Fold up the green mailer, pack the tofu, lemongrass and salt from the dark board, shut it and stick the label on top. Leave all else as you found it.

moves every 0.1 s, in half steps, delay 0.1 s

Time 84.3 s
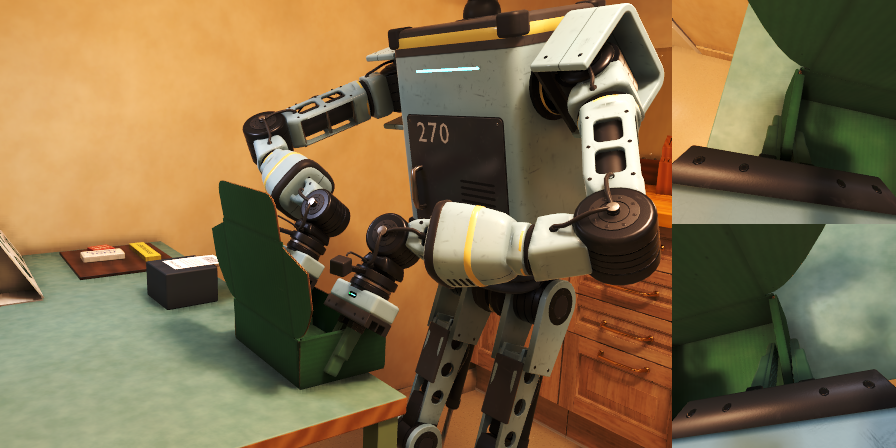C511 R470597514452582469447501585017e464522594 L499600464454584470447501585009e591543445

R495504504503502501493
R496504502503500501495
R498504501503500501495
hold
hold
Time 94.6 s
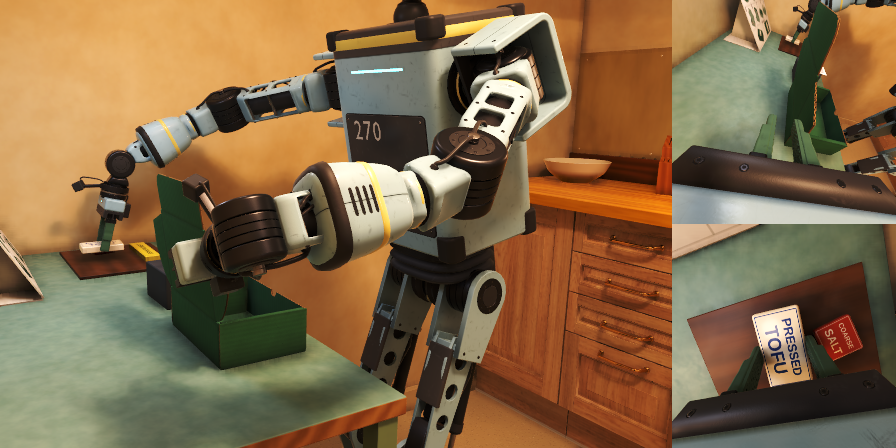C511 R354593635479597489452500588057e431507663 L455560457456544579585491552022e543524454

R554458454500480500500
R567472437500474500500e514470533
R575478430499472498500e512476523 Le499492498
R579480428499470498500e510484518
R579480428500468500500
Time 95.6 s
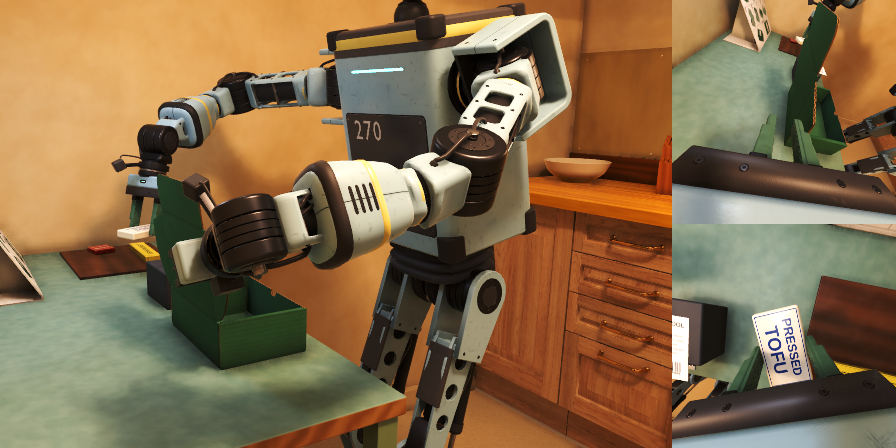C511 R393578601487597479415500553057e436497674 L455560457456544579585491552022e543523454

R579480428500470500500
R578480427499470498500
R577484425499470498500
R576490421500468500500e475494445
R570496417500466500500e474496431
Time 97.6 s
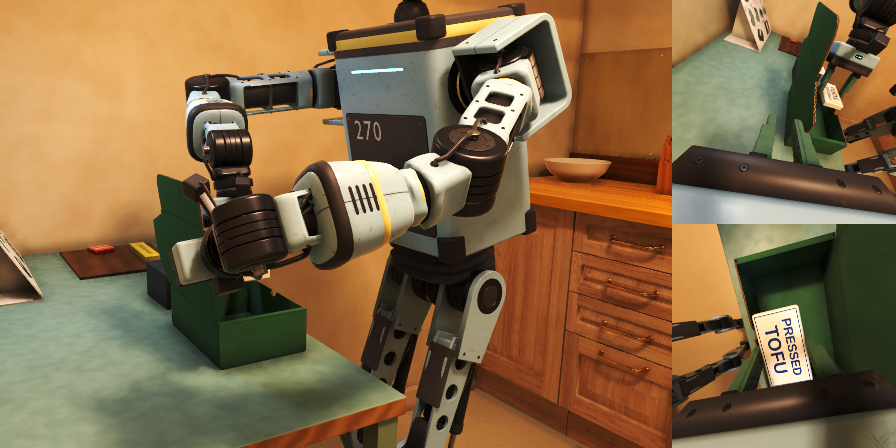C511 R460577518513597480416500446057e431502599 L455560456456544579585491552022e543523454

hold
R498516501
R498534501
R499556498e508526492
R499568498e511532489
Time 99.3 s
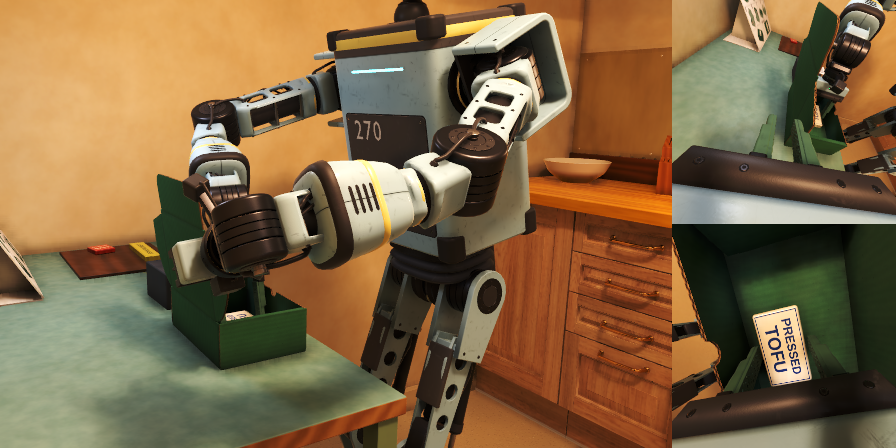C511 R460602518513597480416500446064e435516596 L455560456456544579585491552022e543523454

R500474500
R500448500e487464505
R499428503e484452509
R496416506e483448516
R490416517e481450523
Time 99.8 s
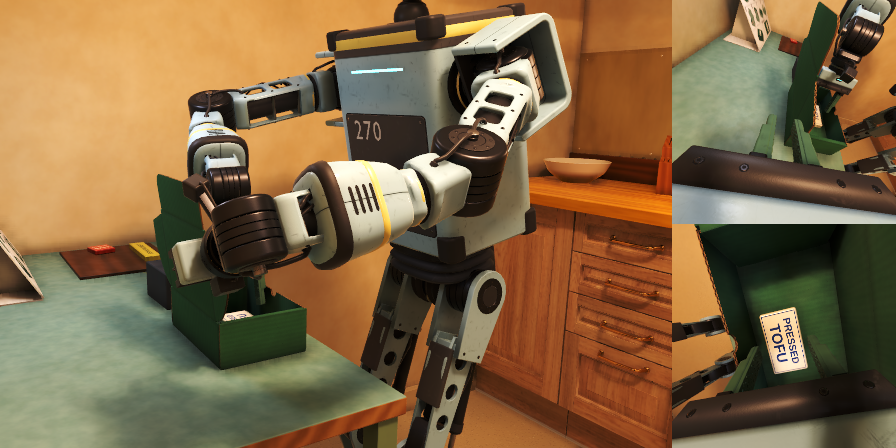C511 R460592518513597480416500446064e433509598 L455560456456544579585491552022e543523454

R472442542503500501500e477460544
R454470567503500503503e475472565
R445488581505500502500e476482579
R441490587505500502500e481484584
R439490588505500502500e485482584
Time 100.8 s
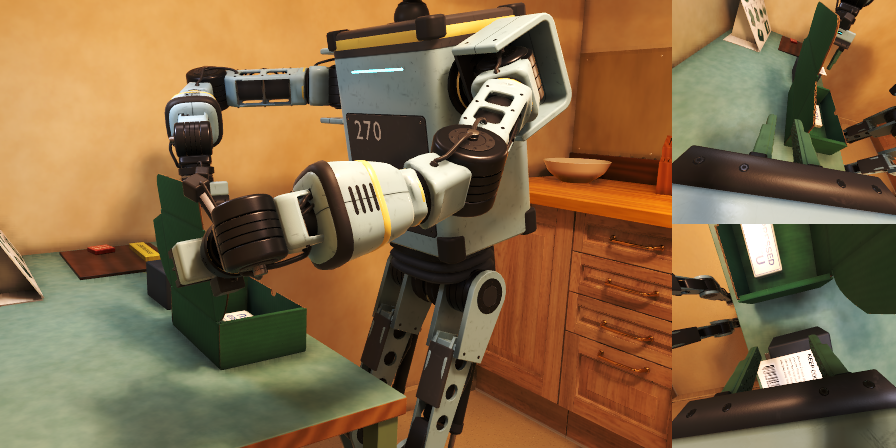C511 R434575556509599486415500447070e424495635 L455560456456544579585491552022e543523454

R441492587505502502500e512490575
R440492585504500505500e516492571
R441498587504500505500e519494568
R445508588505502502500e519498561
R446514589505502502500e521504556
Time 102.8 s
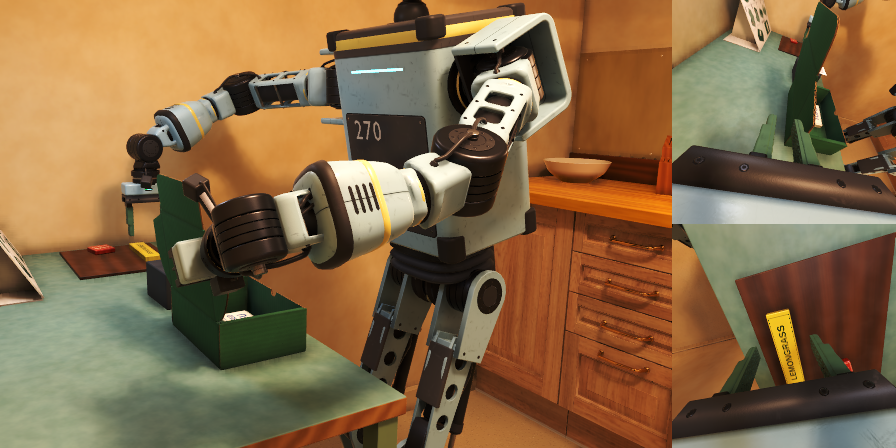C511 R382587640500600500414500449070e439497679 L455560456456544579585491552022e543523454

hold
hold
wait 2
R502510499
R500524500500500500492
R501538502
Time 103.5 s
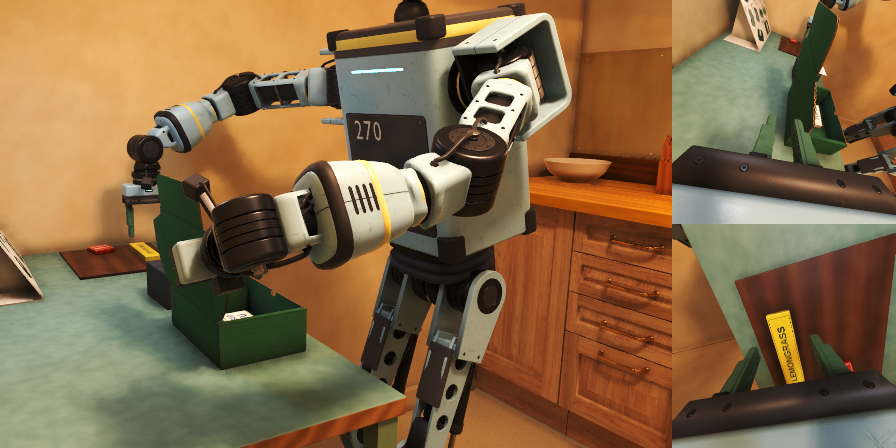C511 R383588640500600500414500449070e438497678 L455560456456544579585491552022e543523454

R499544503500500500486
R499544503
R501540502500500500495
R501530502 L500500500
R500520500
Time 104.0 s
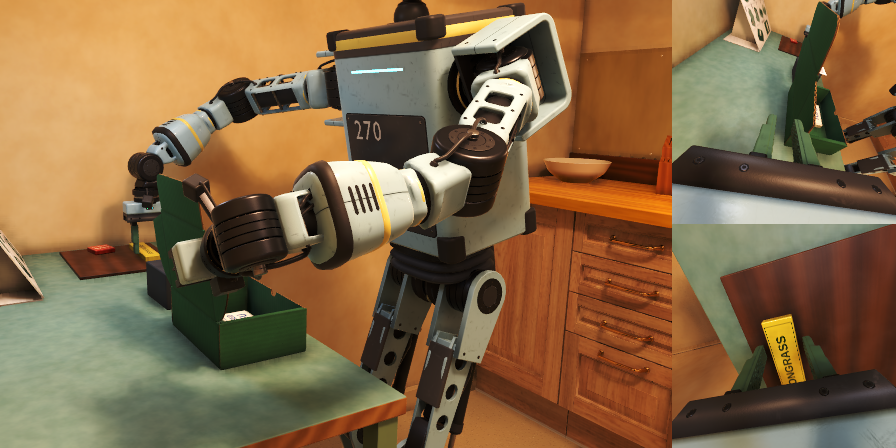C511 R383600641500600501414501449051e436501675 L455560457456544579585491552022e543523454

hold
R500502500
R500500500500500500487
hold
hold
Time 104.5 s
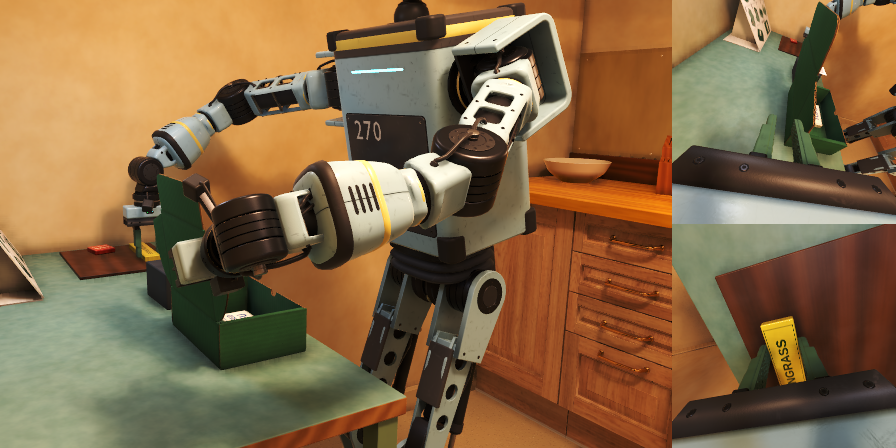C511 R383601641500600500414500449039e436503674 L455560457456544579585491552022e543523454

hold
R500498500500500500493
R500484500
R500464500
R504442494498500501500
R510430483e514468524
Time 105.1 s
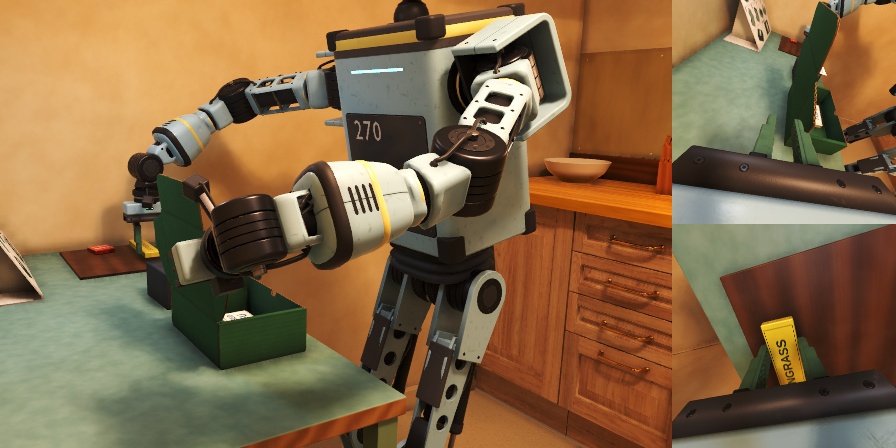C511 R383598641500600500414500449038e437501675 L455560457456544579585491552022e543523454

R525442457499500503500
R540462429498500505500
R549474415496500506500
R552474407496498506500
R552476405496498506500e485490480
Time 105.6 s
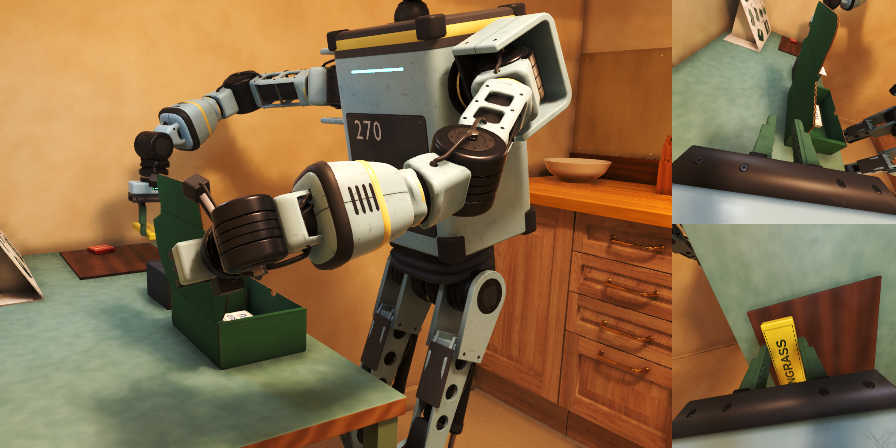C511 R391584626496600498414496449038e439496679 L455560457456544579585491552022e543523454

R552478405496500506500e483488475
R552478407496500506500e480492467
R552476407496500506500e478492462
R554478406496500506500e473494455
R552478407494498507500e473494446
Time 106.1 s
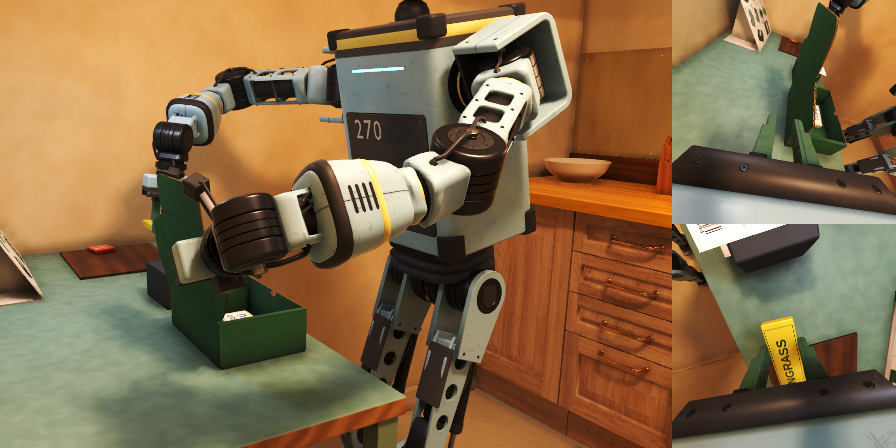C511 R405578601490599494415488449038e434494671 L455560457456544579585491552022e543523454

R552480407496498506500
R552480405496500506500
R552496405495500504500
R547500400495500504500e475504409
R546502401496500506500e480502400
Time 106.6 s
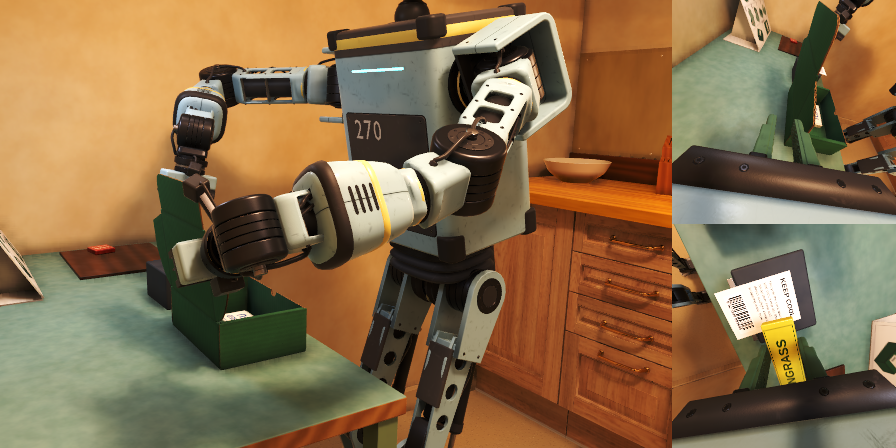C511 R420573575484598490416481449038e427494652 L455560457456544579585491552022e543523454

R548502402498498505500
R547502400498498505500
R546504401495500504500
R548504402495500504500
R547502400496500506500e517508395
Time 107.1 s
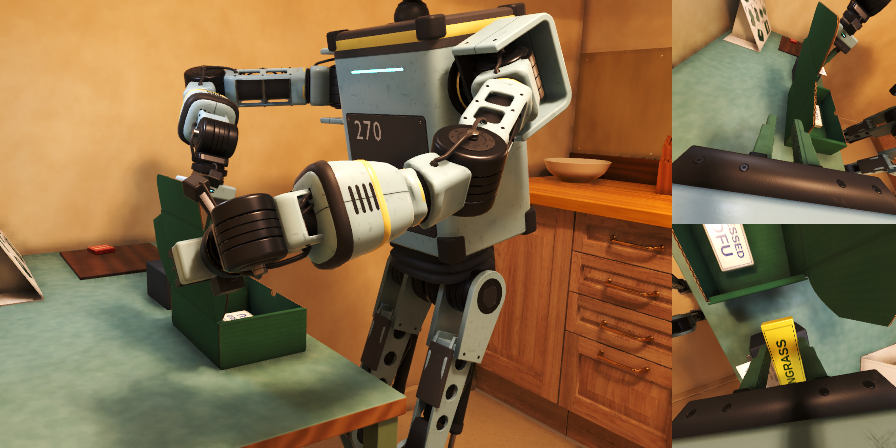C511 R433574547479597487417476449038e424496624 L455560457456544579585491552022e543523454

R546502403498500505500e524506395
R547502400498500505500e531510398
R546504403495500504500e536514405
R547502400495498504500e544512408
R547504405497498503500e551514409
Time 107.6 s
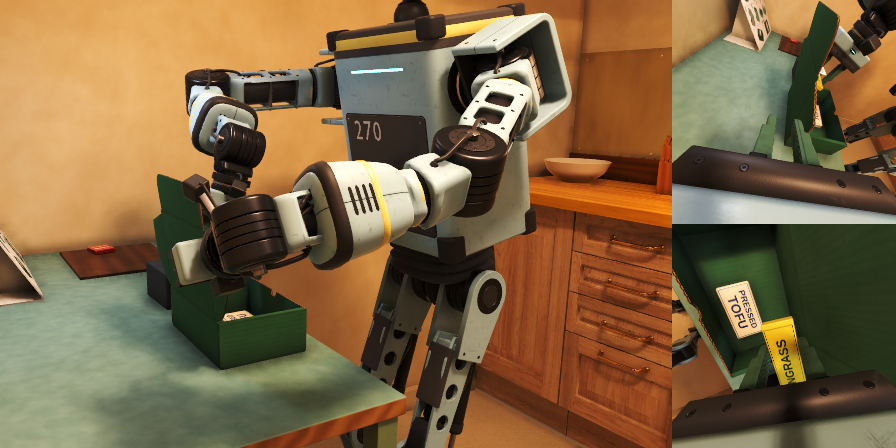C511 R446575520475595485419470450038e432499596 L455560457456544579585491552022e543523454

R545502405496500506500e558512415
R538502424
R527502445497500503500
R513502473
hold
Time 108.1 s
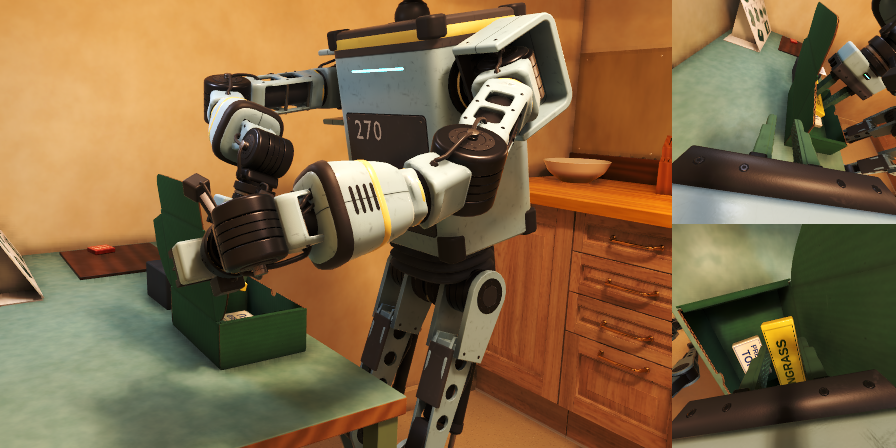C511 R457576497471594482420466450038e446503576 L455560456456544579585491552022e543523454

hold
hold
hold
hold
R497516499
R497536499
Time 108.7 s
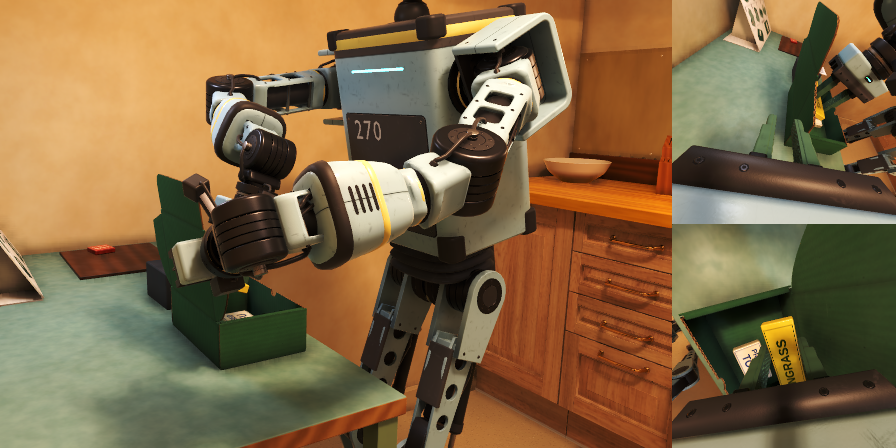C511 R457576496471594482420466450038e446503575 L455560457456544579585491552022e543523454

R500556500
R500568500
R500570500
R500562500e517530493
R500546500
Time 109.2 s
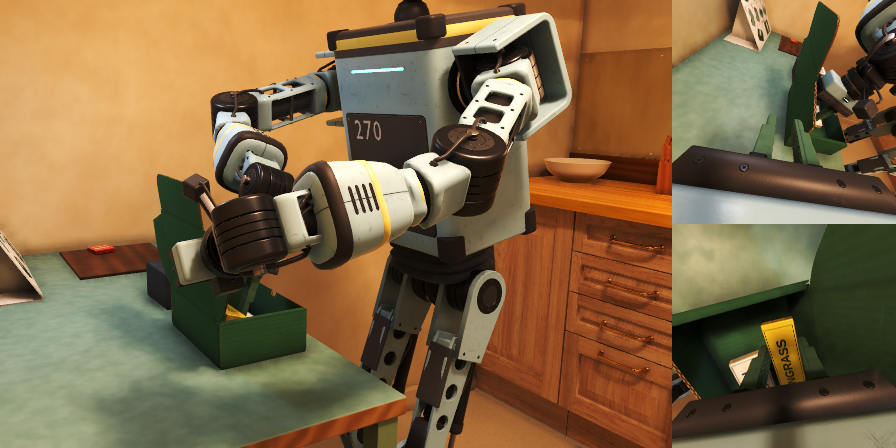C511 R457591496471594482420466450038e450512574 L455560457456544579585491552022e543523454

R502530499500500500490
R501522502
R500518500500500500510
R500512500500500500508
R500506500
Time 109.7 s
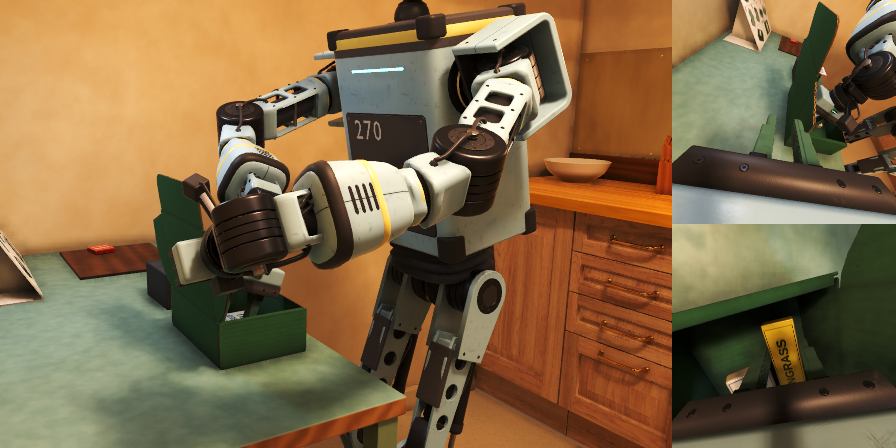C511 R457600496471594482420466450038e452517573 L455560457456544579585491552022e543523454

hold
hold
hold
R500488500
R500472500
R500448500
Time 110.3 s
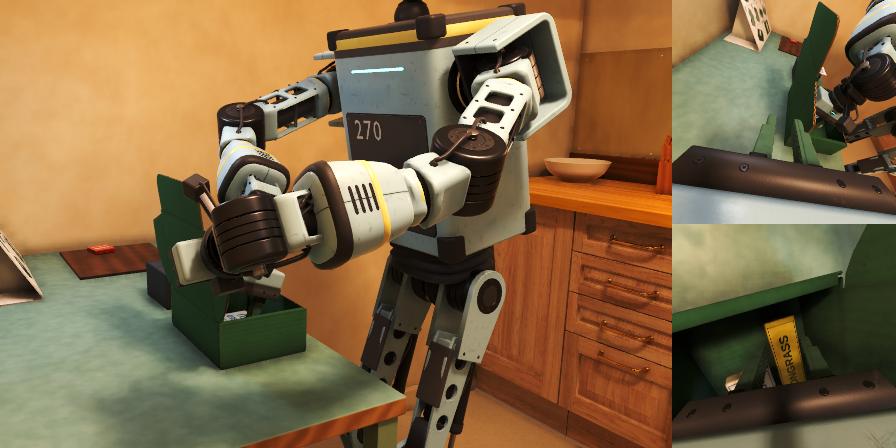C511 R457600496471594482420466450046e452517573 L455560457456544579585491552022e543523454

R499426503
R497414508e472444510
R491418519502500499506
R476446547504500500500
R463472574507498501511
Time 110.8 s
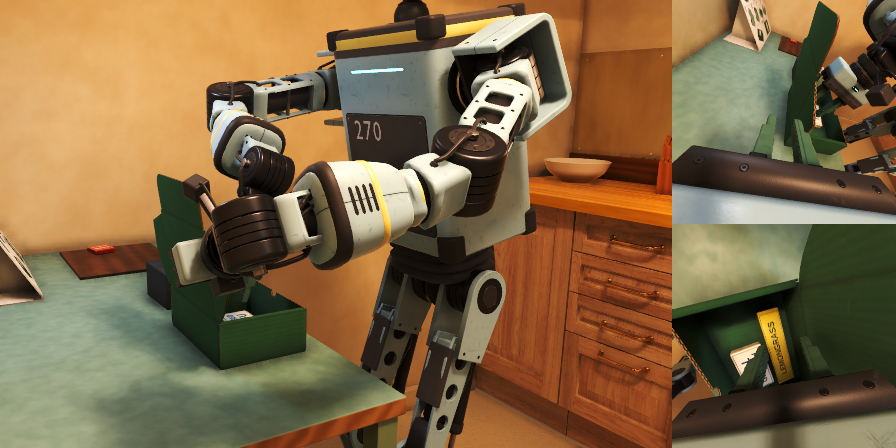C511 R456581498471594482420466450046e446505576 L455560457456544579585491552022e543523454

R456490592509498501500
R453494595508500499505e451478575
R453496595508500499500e456476577
R454496597509500501505e462480581
R454496597509498501500e469482582
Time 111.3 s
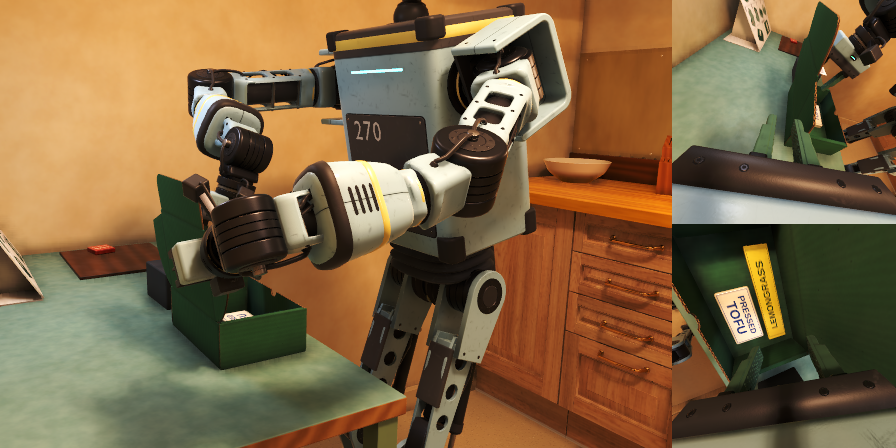C511 R444576522471595488421469447062e432498595 L455560457456544579585491552022e543524454

R454496597509498501505e472482585
R456496596509500501500e477484585
R455496595508500499506e483484585
R453494595508500499500e488482587
R454496597509500501505
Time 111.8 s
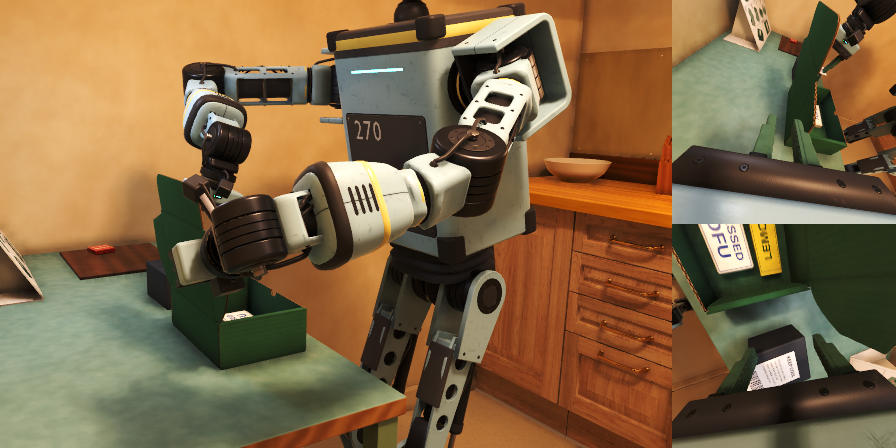C511 R432575548471595495421473444078e425494619 L455560457456544579585491552022e543523454

R454496597509498501500
R453494595509498501504
R450496594509500501500
R449500591509500501500e512488577
R442504585509500501500e514490566
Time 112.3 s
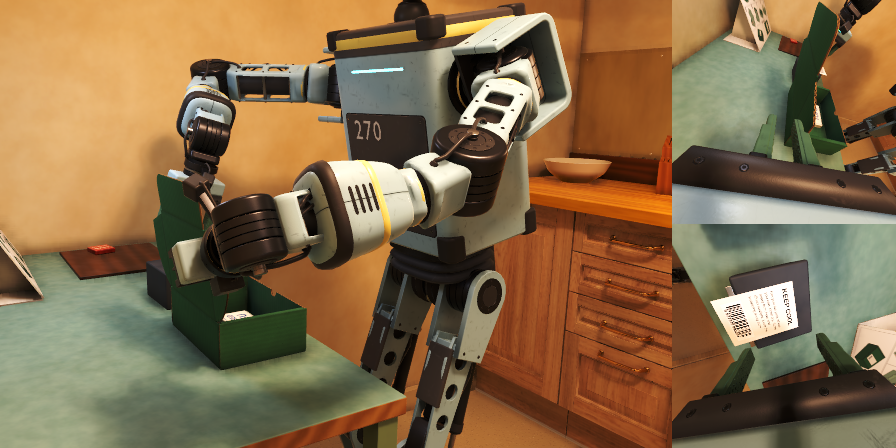C511 R419573575471596502422477442087e425491644 L455560457456544579585491552022e543523454

R433508580511500500500e515496557
R428512577511498500500e515500548
R426514578512498502500e514502540
R428514577512500502500e512504534
R427514576511500500500e511504528
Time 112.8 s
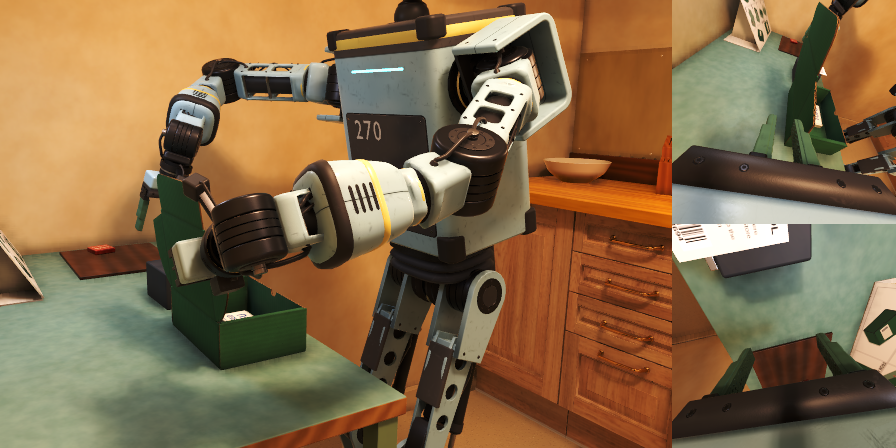C511 R400576597470595510423483439087e429490659 L455560456456544579585491552022e543523454

R427512576511498500500e509504522
R428512577512498502500e508504518
R428516577512498502500
R427512576512500502500e505520513
R427512576511500500500
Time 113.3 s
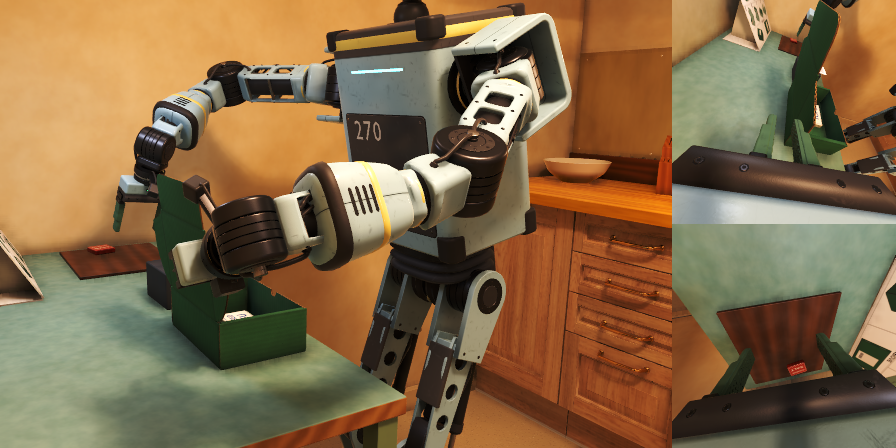C511 R380580618470593520424489436087e431491665 L455561457456544579585491552022e543524454

R430514577511498500500
R429512575510498502500
R427514576512498502500
R429514575512498502500
R432512571510500502500
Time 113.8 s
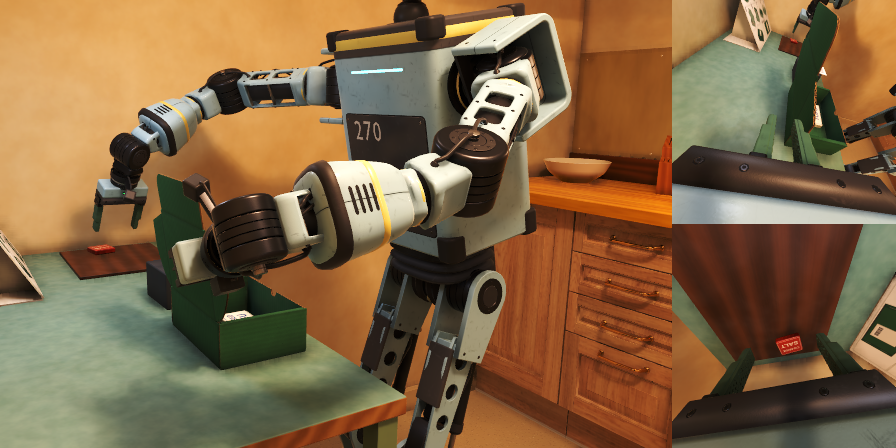C511 R360583640470591529425496434087e431496664 L455560457456544579585491552022e543523454

R444510558507500501500e488518466
R459508541507498501500
R478504520
hold
R500498500
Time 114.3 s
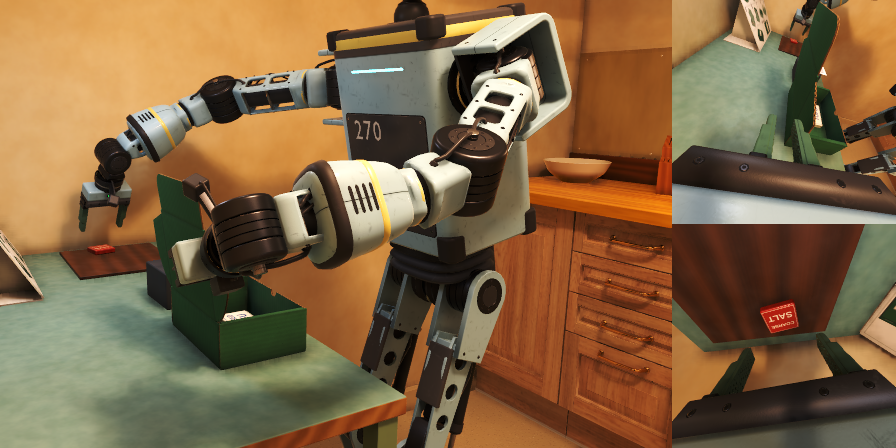C511 R347586654469588535425500433087e428501657 L455560456456544579585491552022e543523454

hold
R500502500500500500497
R500512500
R499522498500500500494
R497534499500498500500
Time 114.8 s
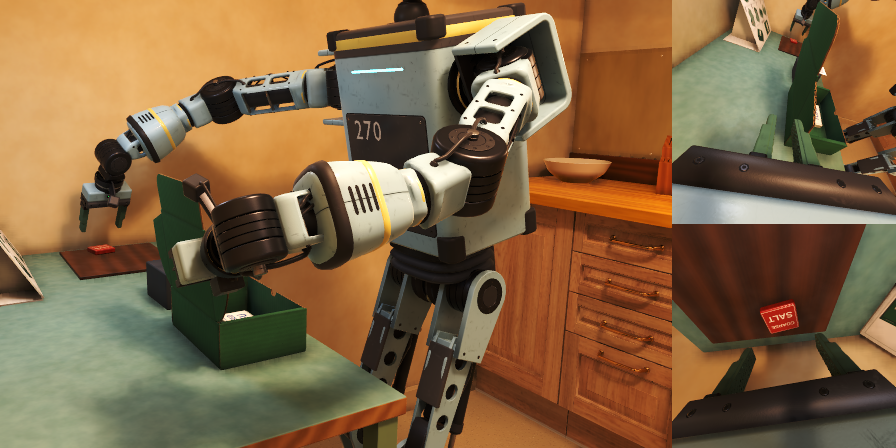C511 R347587654469588535425500433084e428502657 L455560457456544579585491552022e543523454

R497544499500496500494
R497544499
R500538500500498500495
R500530500
R500522500
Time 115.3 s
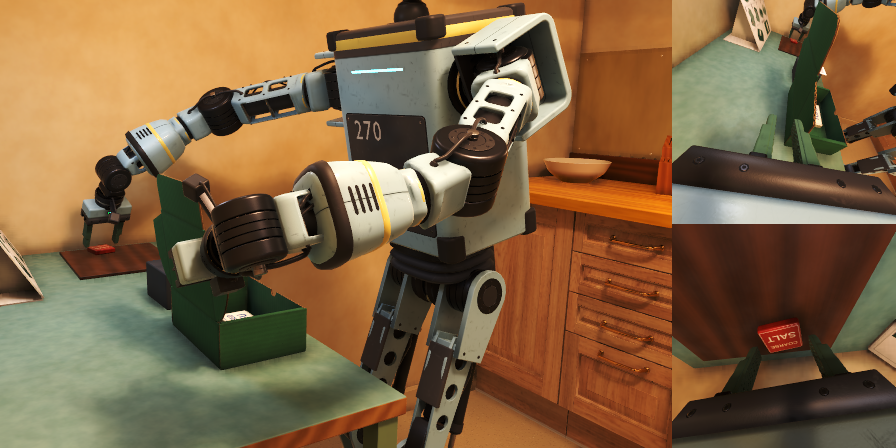C511 R347597654468588535427500432067e428509652 L455560457456544579585491552022e543523454

R499512498
R500504500
hold
R501500502500500500490
hold
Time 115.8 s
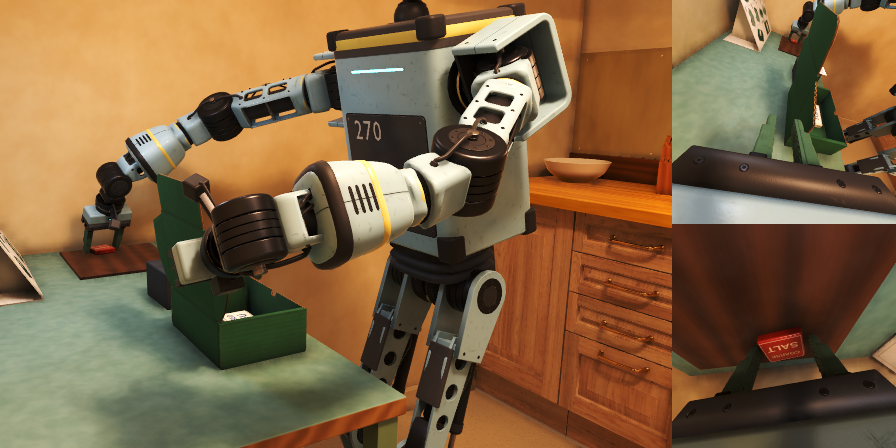C511 R347600654468588534427500432067e428512650 L455560456456544579585491552022e543523454

R500500500
hold
R500500500500500500493
R500492500
R500478500
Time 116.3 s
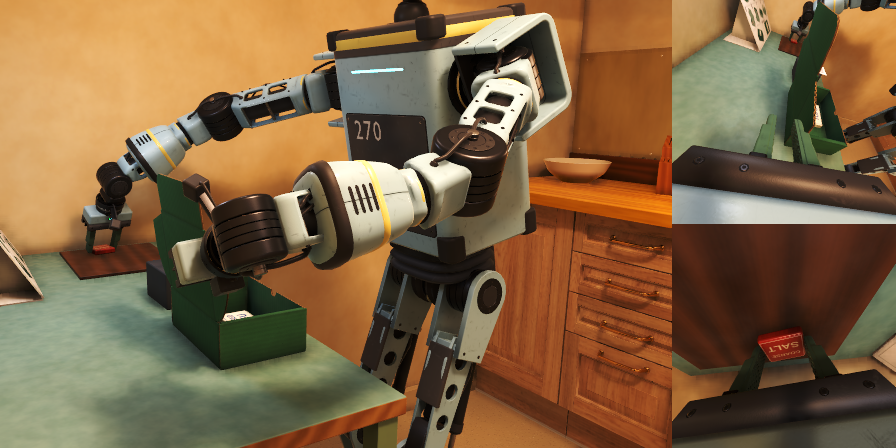C511 R347600654468588534427500432054e428512650 L455560457456544579585491552022e543523454

R500450500
R506432493500500500494e501446534
R524438475500502500500e504444535
R545460453e506456530
R560476436502502499500e505468522
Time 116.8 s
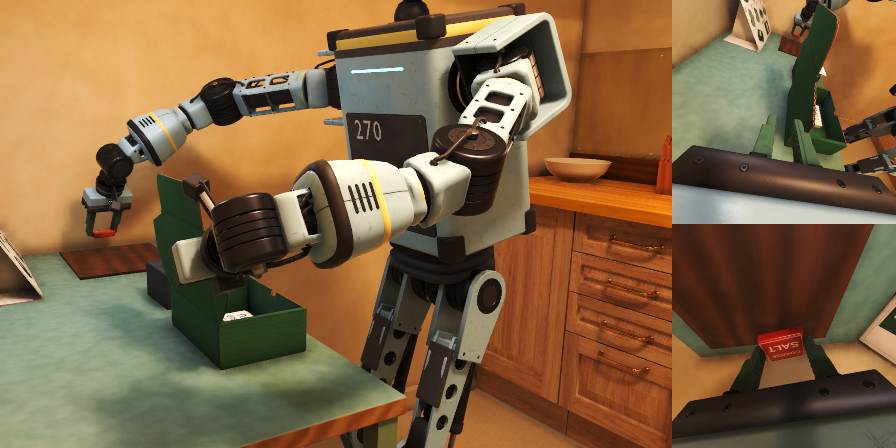C511 R349588651468588534427500432054e429501658 L455560457456544579585491552022e543523454

R567480427500504500500e504476514
R571486425e500482504
R570486423499504498500e498484494
R573488424e495488487
R571484421500504500500
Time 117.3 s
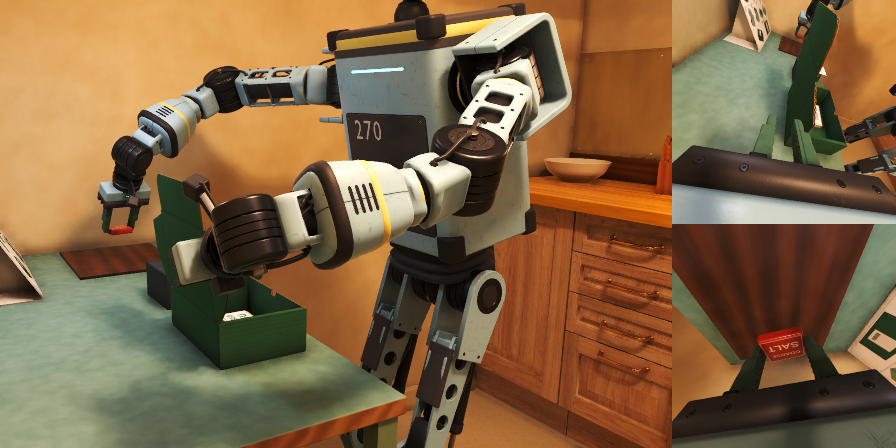C511 R367583632469588535425500434054e429495661 L455560457456544579585491552022e543523454

R572488423
R572488423499504498500
R572486423
R573486424500504500500e485490454
R573486424
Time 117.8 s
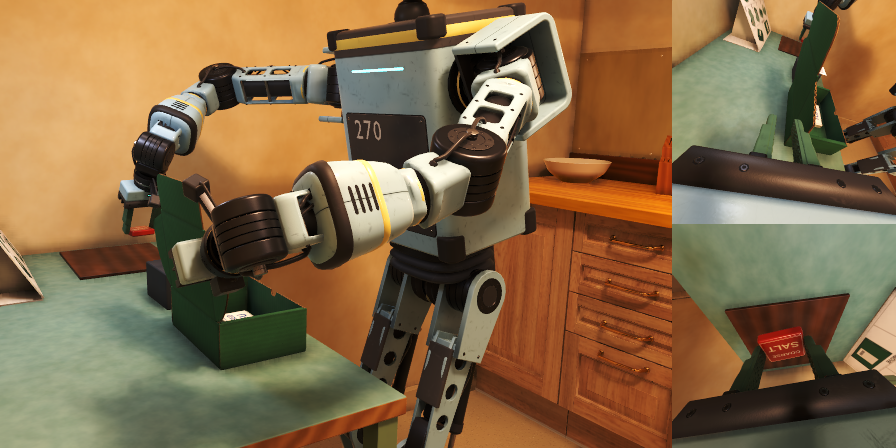C511 R387578611470588536423500436054e427493654 L455560457456544579585491552022e543523454

R571486425501502497500
R572484423499504498500
R573488424
R570488423502504499500e495498426
R569488422e497498419
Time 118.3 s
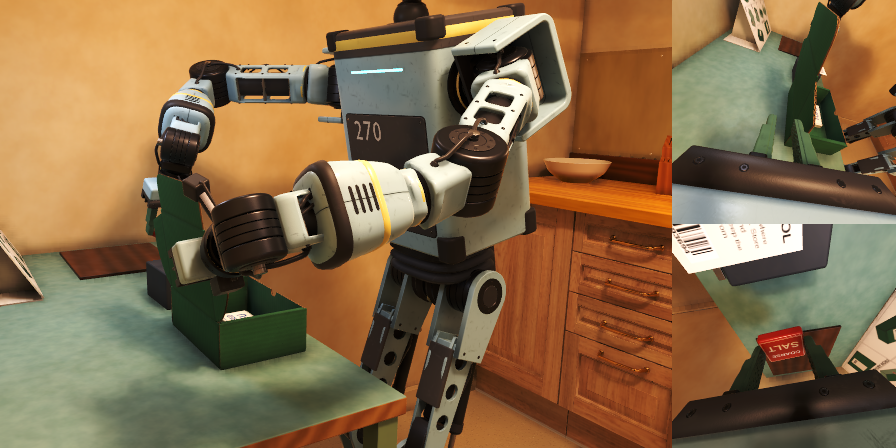C511 R407574590471588537421500439054e424492639 L455560457456544579585491552022e543523454

R568492418500502500500e502502417
R566500419499504498500e506510415
R560496415
R560500415500504500500
R559498413
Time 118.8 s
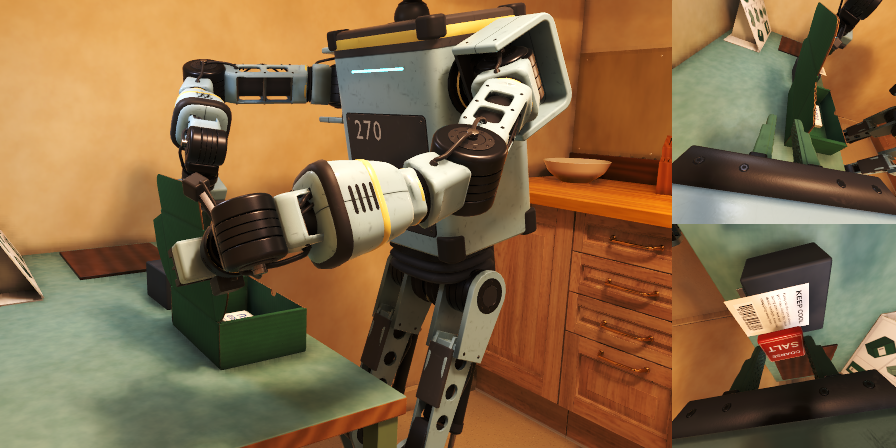C511 R426573568473588538419500441054e425493615 L455560457456544579585491552022e543523454

R559498413500502500500
R562500414499504498500e535510412
R560498415
R559498413500502500500
R562500414500504500500
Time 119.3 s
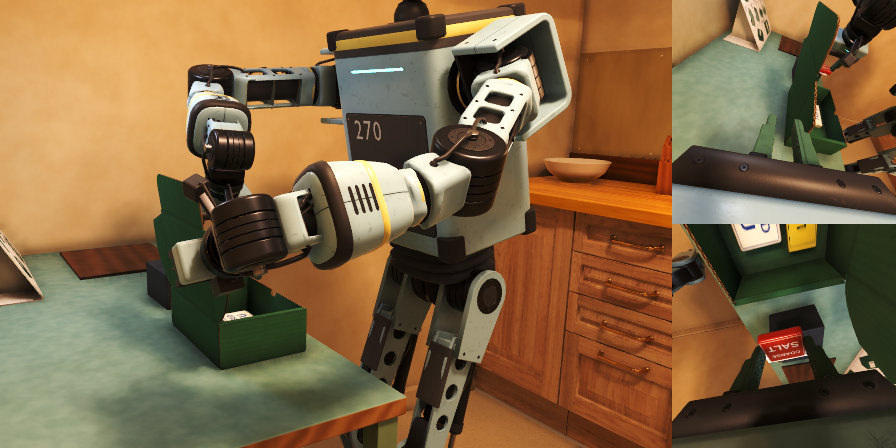C511 R442572544474588539417500444054e434497591 L455560457456544579585491552022e543523454

R562500414
R559498417498502501500
R546498433498502501500e557504439
R532500452
R516500476
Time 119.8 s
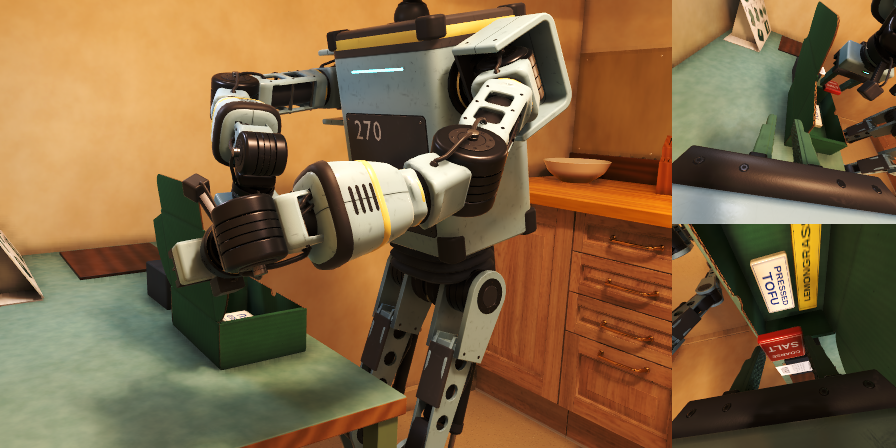C511 R458572522475588540416500446054e451501570 L455560456456544579585491552022e543523454

R504500494
hold
R500500500
R500502500
R500516500
